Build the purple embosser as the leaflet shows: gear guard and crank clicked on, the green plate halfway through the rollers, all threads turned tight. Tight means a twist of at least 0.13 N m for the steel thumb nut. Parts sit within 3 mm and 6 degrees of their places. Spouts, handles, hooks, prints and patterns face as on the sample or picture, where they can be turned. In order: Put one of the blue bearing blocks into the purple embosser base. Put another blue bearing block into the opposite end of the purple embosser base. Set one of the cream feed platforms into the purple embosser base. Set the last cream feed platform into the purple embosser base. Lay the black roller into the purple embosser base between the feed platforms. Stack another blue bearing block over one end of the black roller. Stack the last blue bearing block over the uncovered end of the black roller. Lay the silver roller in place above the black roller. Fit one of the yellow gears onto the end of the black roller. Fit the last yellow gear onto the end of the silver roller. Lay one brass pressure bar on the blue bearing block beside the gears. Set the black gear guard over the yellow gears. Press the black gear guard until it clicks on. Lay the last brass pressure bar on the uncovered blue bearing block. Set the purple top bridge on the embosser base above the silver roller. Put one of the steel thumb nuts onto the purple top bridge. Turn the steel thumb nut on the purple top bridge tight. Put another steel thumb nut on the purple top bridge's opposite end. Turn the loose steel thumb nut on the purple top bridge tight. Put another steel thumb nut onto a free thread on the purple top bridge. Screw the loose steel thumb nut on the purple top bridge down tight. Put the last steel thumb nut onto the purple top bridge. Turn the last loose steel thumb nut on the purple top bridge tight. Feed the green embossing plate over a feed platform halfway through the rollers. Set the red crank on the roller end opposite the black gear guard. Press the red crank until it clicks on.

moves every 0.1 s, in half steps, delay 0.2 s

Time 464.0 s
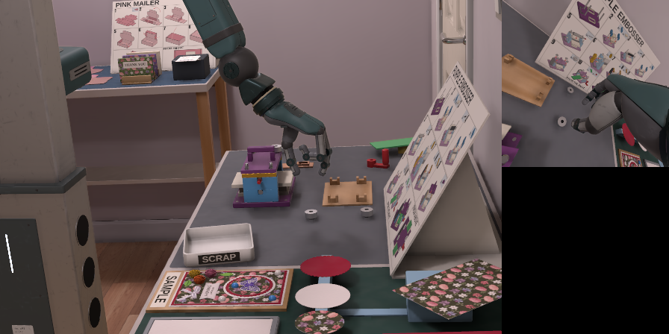C517 R515623628504600498592496462022t515521624i516573625m506544574e446494653

R500534500
R500514500
hold
hold
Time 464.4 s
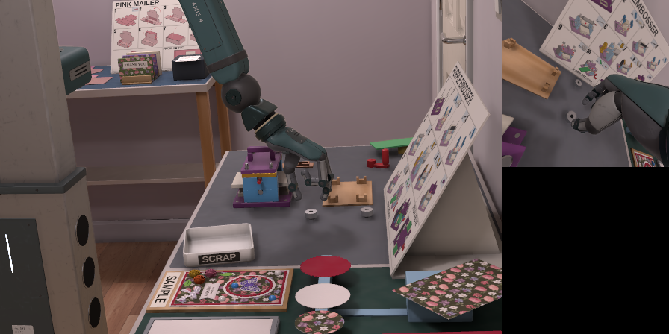C517 R515631628504600498592496462022t515521624i516573625m506544574e449501652

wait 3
R499500501
hold
hold
R500508500
R500520500
R500528503
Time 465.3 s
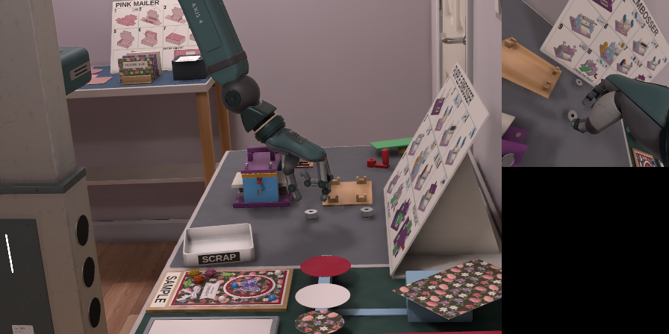C517 R515631628504600498592495462022t515521624i516573625m506544574e449501652

R500532503
R500528500
R500522500500500500500
R500512500
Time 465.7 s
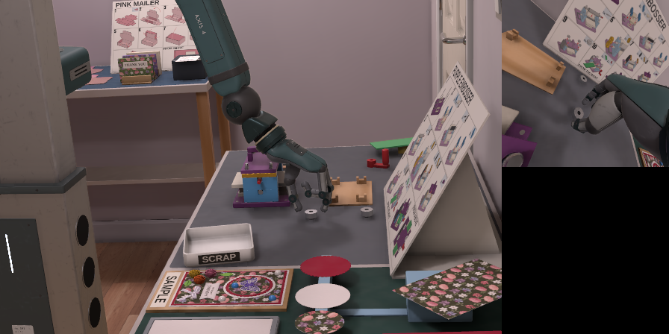C517 R515638628504600498592496462022t515521624i516573625m506544574e451505651

hold
hold
Rt500505500i500495500
hold
hold
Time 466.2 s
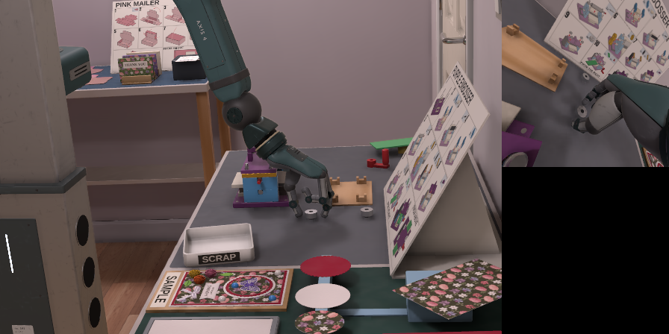C517 R515640628504600498592496462021t515521624i516572625m506544574e451508651

Rt500505500i499495500
Ri500495500
Rt500505500i500495500
Rt500505500i500494500
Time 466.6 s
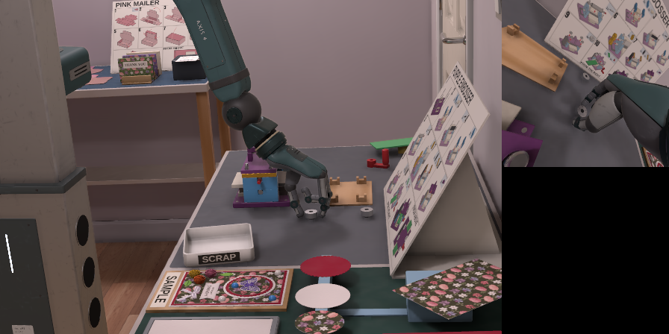C517 R515640628504600498592496462014t515526625i515567626m506544574e451508651

Rt500502499i500498499
Rt500506498i500495498m500500499
Rt500509497i501492497m500500497
Ri501493498
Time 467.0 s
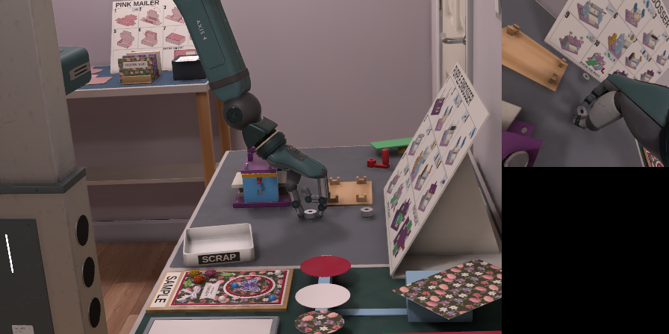C517 R515640628504600498592496462011t515527625i515563626m506544574e451508651

Rm500500497
Rm500500497
Rm500500497
Rm500500497
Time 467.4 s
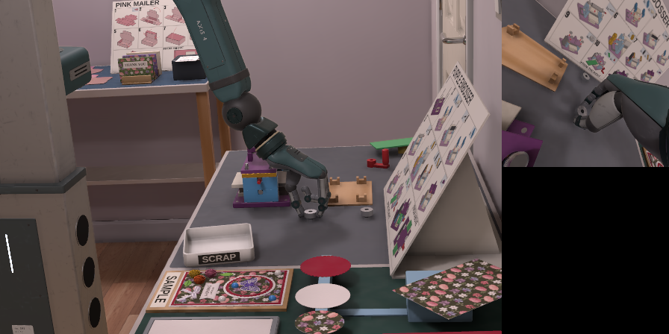C517 R515640628504600498592496462010t515528624i515563625m506544572e451508651

R500492500
R500478500m500500497
R496462504
R490450513500498500500
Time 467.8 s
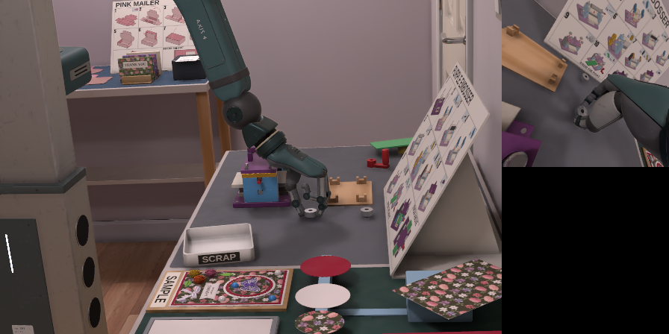C517 R515639628504600498592496462010t515528624i515563625m506544568e451508651

R480440527500496500500m500500497
R467434540500494500500
R460432548500494500500
R459430552501492501500
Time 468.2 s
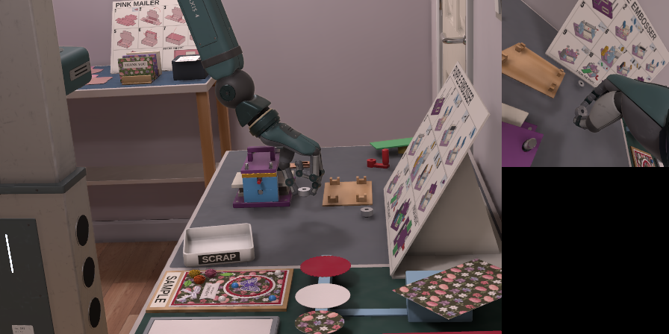C517 R512627632504600498593495463010t515528624i515563625m507544565e448498653

R462432552501492501500t502507499m500501499
R463438548500494500500
R469454542500494500500
R474476536501494501500
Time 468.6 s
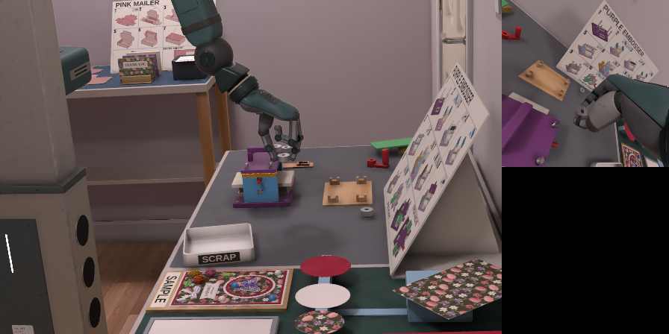C517 R503613643505600498595495468010t515528624i515563625m507545563e440482660

R481500529501496501500
R489524517
R496534507
R499534501
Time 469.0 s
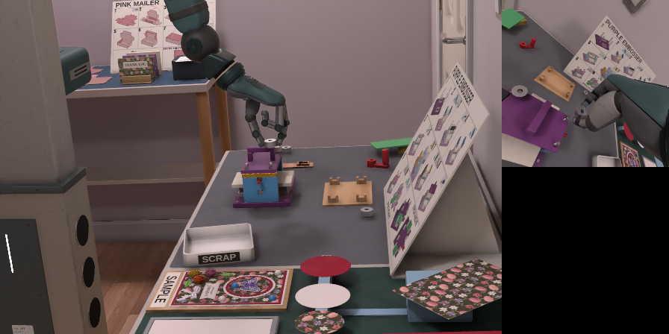C517 R497610650505600499596495472010t516528624i515563625m507545563e436476664

R500524500
R500510500
hold
hold
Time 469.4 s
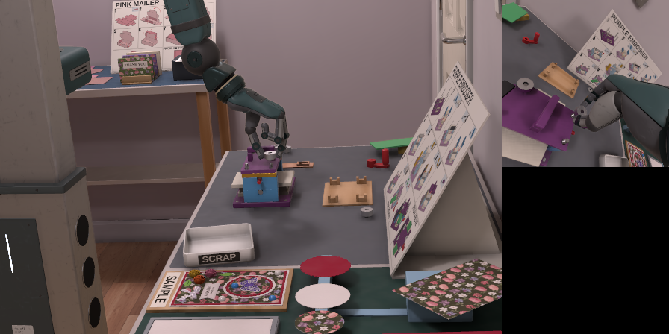C517 R497615650504600499596495472010t516528624i515563625m507545563e440480663

R500500500
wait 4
Rt500507498
hold
hold
R501502501500498503500
R501506501
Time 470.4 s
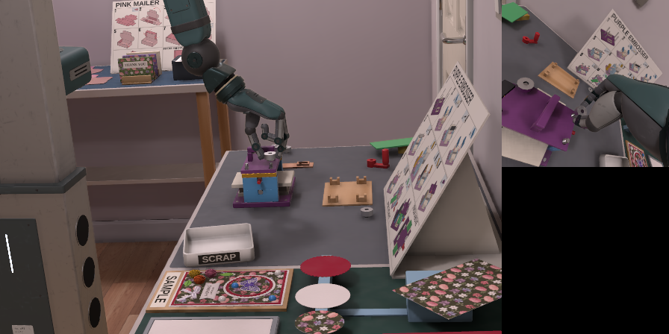C517 R497615650504600499596495472010t516528624i515563625m507545563e440480663

R500508500
R500508500
R500508500
R500510500
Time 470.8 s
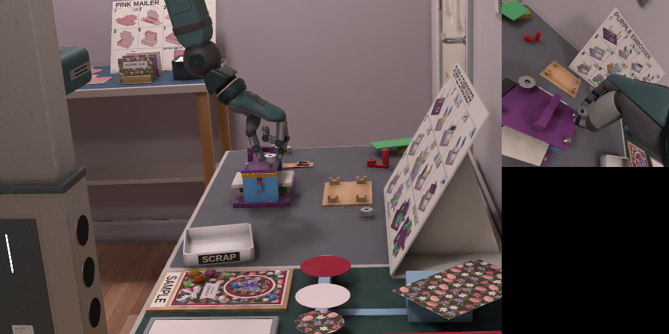C517 R497617651503600499596497472010t515528624i515563625m507545563e440481663

R500510500
R500508500
R500504500
hold
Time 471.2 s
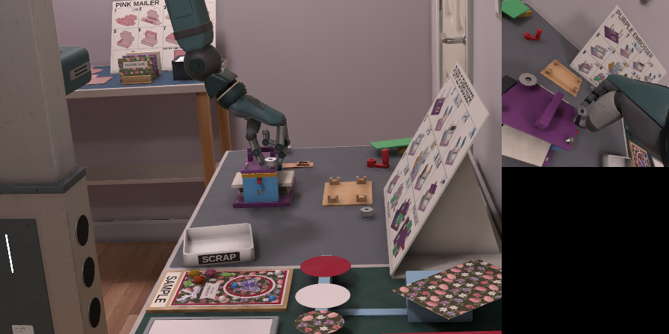C517 R497619651503600499596497472011t516528624i515563625m507545563e442483663

hold
Rt500504499i501497499
Rt500501500i500500501
Rt500498500i500502500
Rt500496500i500503500
Ri500503499
hold
Rt500499500i500503500m500499505
Rm500498507
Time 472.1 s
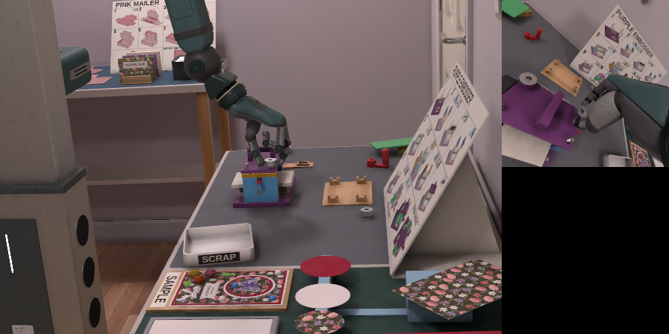C517 R497619651503600499596497472016t515524624i516566625m507545563e442483663

R500500500502500504500m500498507
R499498499503500508500m500500506
R499498499503500514500m500500502
R499498499506500522500m500500502
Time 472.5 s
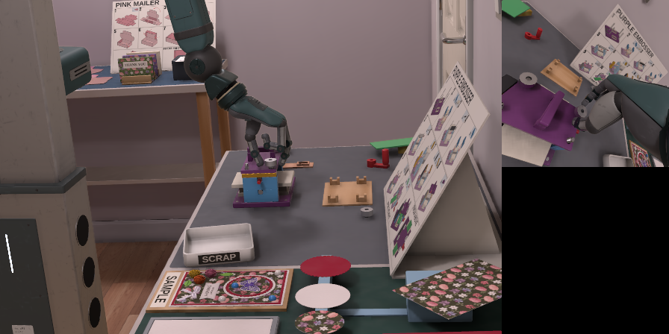C517 R497619651501600499596499472017t515524624i516569625m507543570e442483663

R499496499508502527500m500500502
R497496497509502528500
R497496497506500525500m500500502
R497498497505500518500i499500500
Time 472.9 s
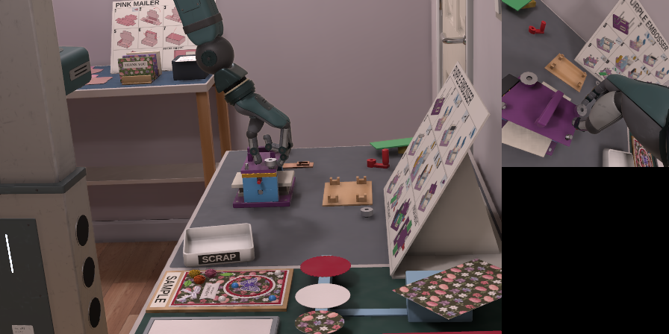C517 R496618650485599505595516472017t515524624i516569625m507543573e441482663

R491500495502502510500
R484500488502504504500i499498500
R477500486i500497500
R471500492500504500500i500496500
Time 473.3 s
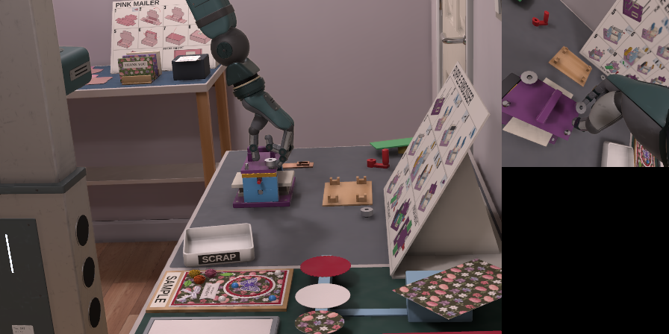C517 R495618649474596508592527472018t515524624i515572626m507543574e440482662

R472500504
R475500515500498500500i501496499
R484500523500494500500t500501500
R494500530500494500500
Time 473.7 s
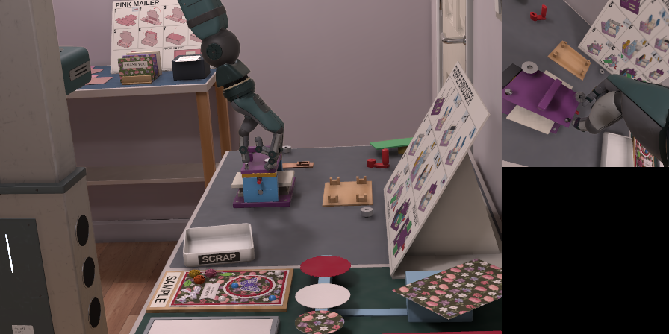C517 R489618649474596509591527470017t515524624i514570626m507543574e439480662

R505502532500492500500
R518502531500492500500
R526502522500494500500i500504501
R531502510i500506501
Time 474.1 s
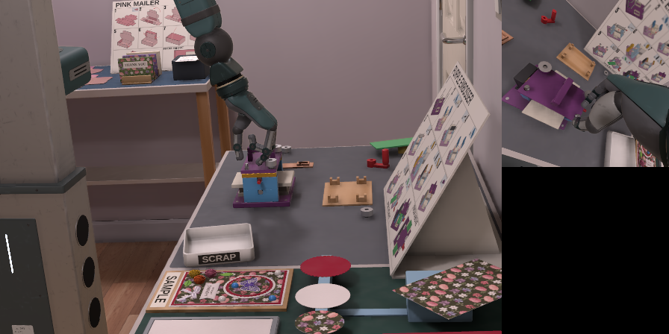C517 R488618654474596507593527474014t515524624i516564624m507543574e439479665

R530502498i500507502
R527500487
R519498477500504500500i499504501
R508500469500506500500
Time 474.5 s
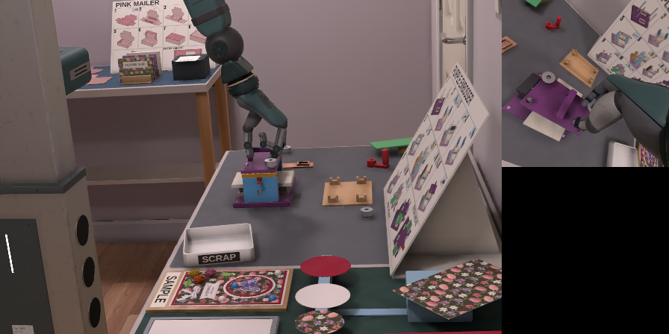C517 R494618656473596507593527476016t515525624i516568625m507543574e441481665

R495500468500508500500
R482500472500508500500
R475500479500506500500i499498499
R470500491i499496499
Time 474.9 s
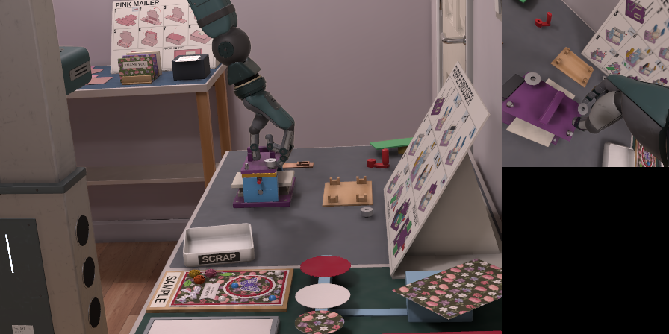C517 R496618651474596508592527473018t515525624i515573626m507543574e441482663

R473500502i500496499
R476500513i500496499
R484500523500496500500
R492500531500494500500i501497500
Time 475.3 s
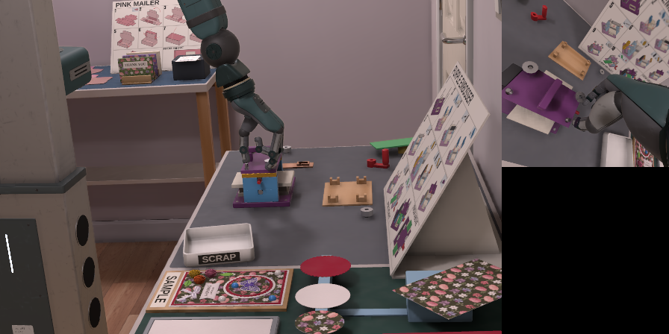C517 R489618649474596508592527470017t515525624i514571625m507543574e439480662

R504502534500492500500
R518502531499492501500
R519502521501494501500i500503501
R513500510500496500500i500505501
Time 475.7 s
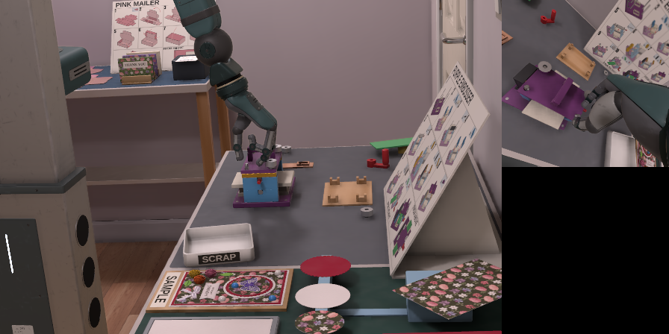C517 R488618654474596507593527474014t515525624i515565625m507543574e439479665

R504500504
Ri499506501
hold
R508500500i499505500
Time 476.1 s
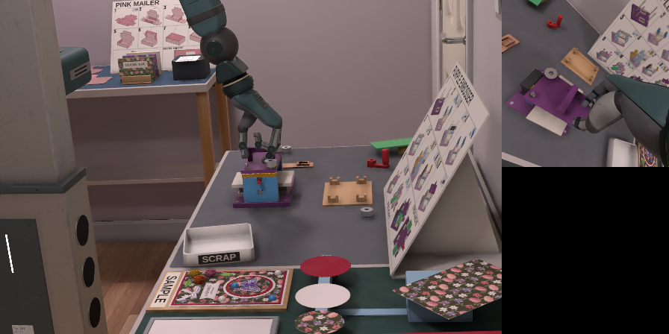C517 R490618656474596506593527476015t515525624i516567625m507543574e440480666

R521502501i499505500
R527502495
R525500485500502500500
R516498477500504500500
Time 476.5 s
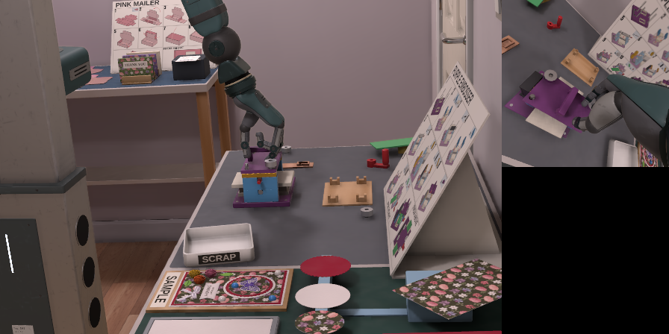C517 R493618657474596507593527476017t515525624i515571625m507543574e441481666

R506500470500506500500
R496500469500506500500i499499500
R484500474500506500500
R474500481500506500500i500497500
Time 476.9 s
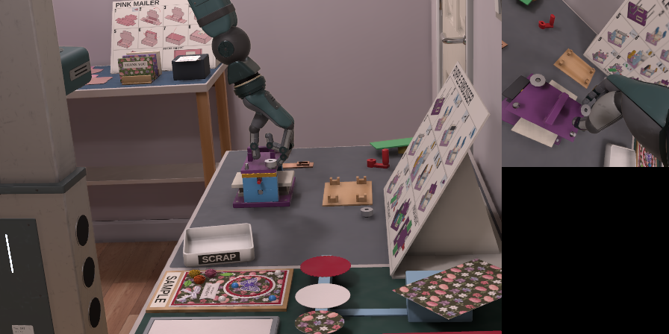C517 R496618651474596507592527473018t515525624i515573626m507543574e441482663

R470500491500504500500i501496500
R473500502i501495500
R476500513i501494500
R482500525500496500500
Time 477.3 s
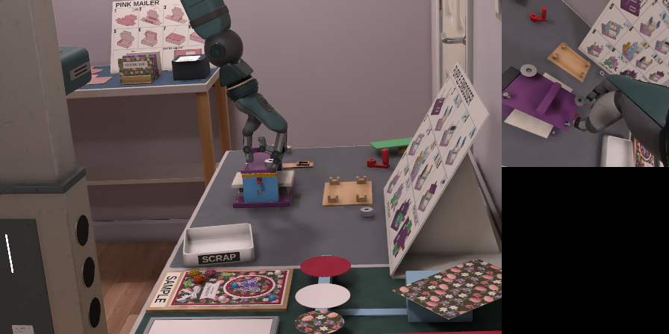C517 R491618648474596508592527470018t515525624i514573626m507543574e440481661

R491500533500492500500i502494499
R504500537500492500500i502496499
R519500532500492500500
R527502520501492501500i500502500
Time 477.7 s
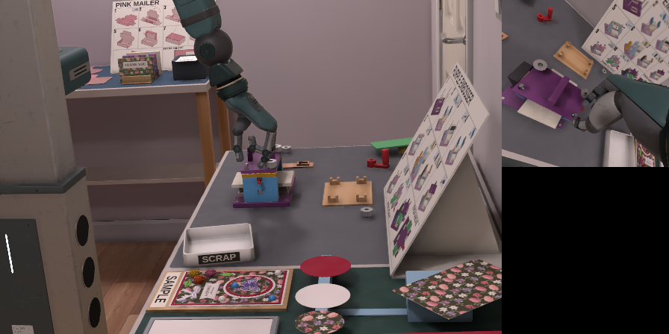C517 R487618652474596508592527472015t515525624i515566625m507543574e439479663

R529502511i499504500
R528500499i499504501
R525500488500502500500i499504501
R516500477500504500500
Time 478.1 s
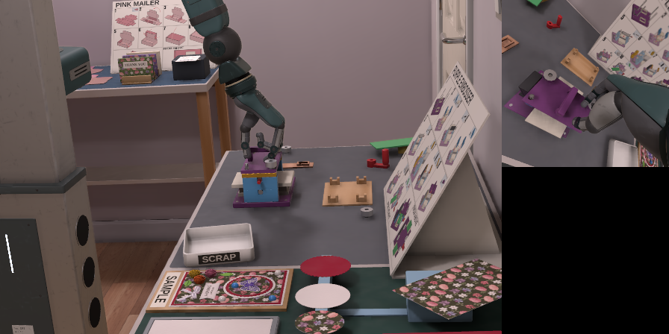C517 R493618656473596507593528476015t515525624i516566625m507543574e441481666

R506498470500506500500i499503500
R494500469500506500500
R481502471500508500500i499499500
R474502478i500497500
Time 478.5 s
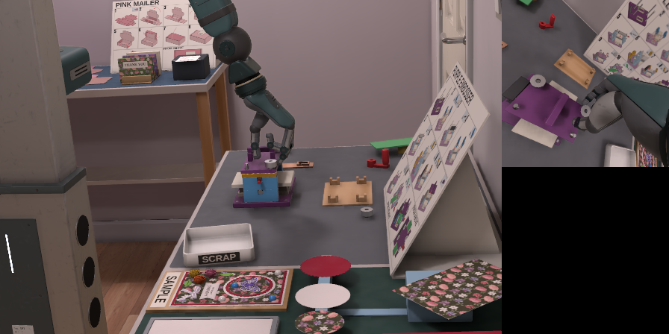C517 R496618652473596508592528474017t515525624i515572626m507543574e441482663

R470500491500504500500
R470500502i501495499
R473500513500498500500i501494499
R481500523500496500500
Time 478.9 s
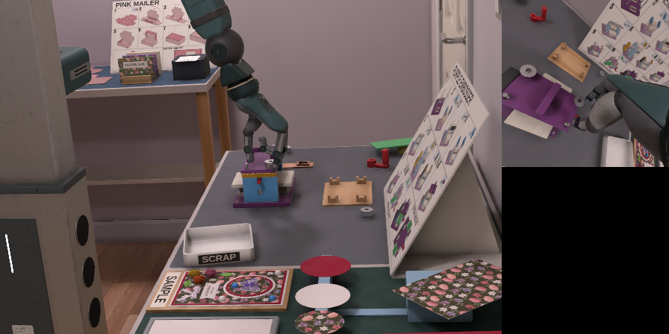C517 R492618648474596509591527470018t515525624i514573626m507543574e440481661

R492500531500494500500i501495499
R505500535500492500500i501497500
R518500531500492500500
R525500521500494500500i500503501
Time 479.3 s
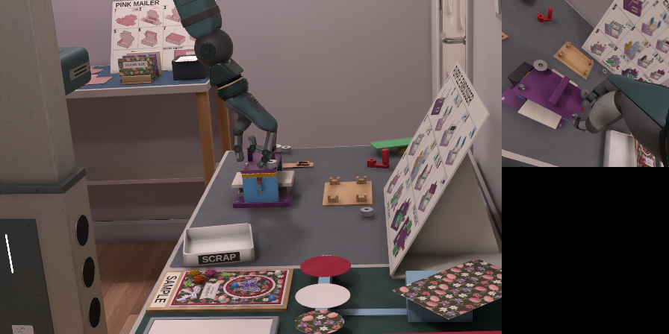C517 R488618653474596508592527473014t515525624i515565624m507543574e439479664

R529502511500496500500i500504501
R528502499
R525500488i500504500
R517498485500502500500i499503500
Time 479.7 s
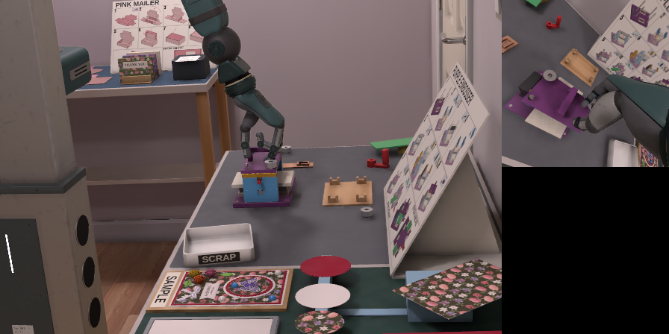C517 R492618656474596507593527476014t515525624i516566625m507543574e440480666

R507498490
hold
Ri499501500
hold
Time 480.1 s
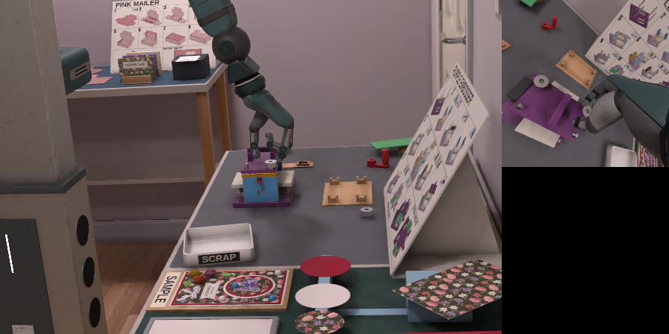C517 R496618654474596507593527476016t515525624i515569625m507543574e441482665

R498502493500502500500
R498502479500504500500
R498502476
R497502486499498499500i500498500
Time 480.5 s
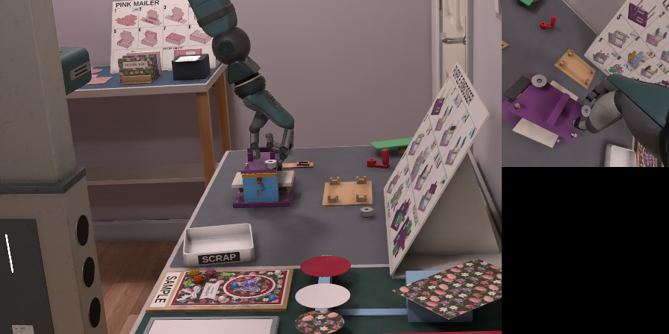C517 R496618653474596507593527475017t515525624i515571625m507543574e441482664

R497500497494490494500i500497500
R499502501490484490500i500496500
R499502501488480489500
R500502503484476488500i500496499
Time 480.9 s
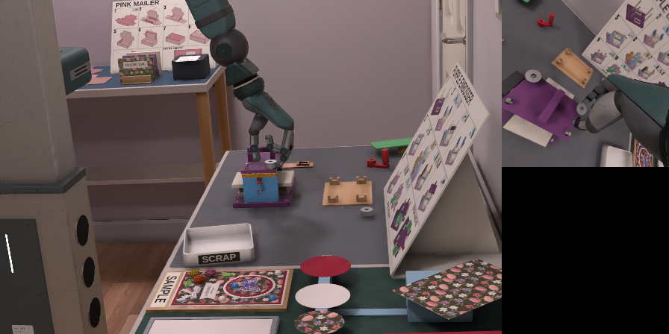C517 R496618651477597502595523479017t515525624i515572626m507543574e441482663

R500504503484474488500
R500504506483476486500
R500504506483476486500i501498500
R502504504481476488500
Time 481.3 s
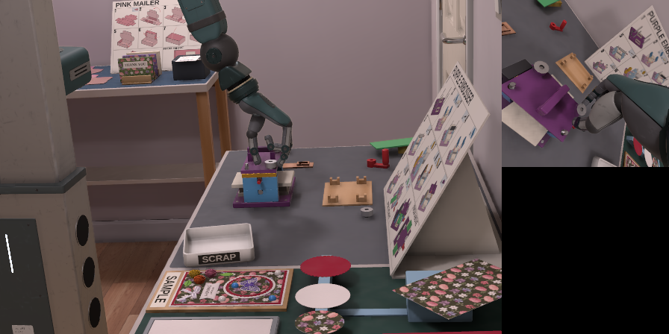C517 R496619651486598489599513493016t515525624i515569625m507543574e441482664

R502504504481478488500
R500504503483480489500i500501500
R500502503486484492500
R500502503490490493500
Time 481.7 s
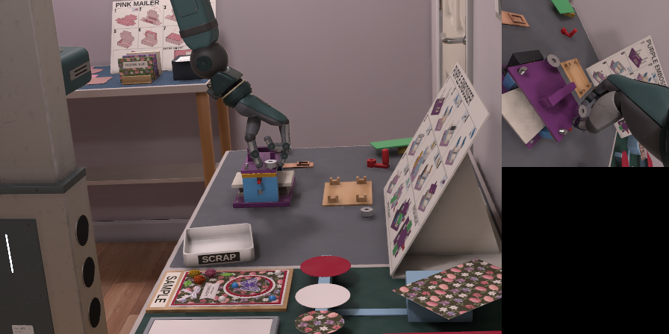C517 R497620651500596473599503511016t515525624i516568625m507543574e443483665

R501502501496494496500t500504500i500496500
R500502500
R500502500500500500500i500496500
Rt500504500i500495500
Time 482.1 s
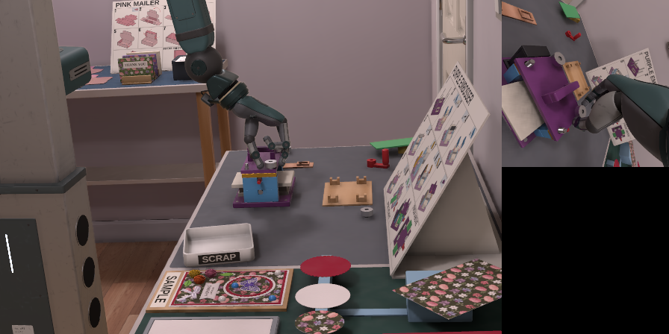C517 R497620651504595468599501516013t515526624i516566625m507543574e443484665

Rt500504500
Rt501505500i499500500
Rt501509498i501490497m500500499
Rt502520494i503480493m500500497
Rt503528489i505472488
Rt504527489m500500497
Rt504528489i505472488m500500497
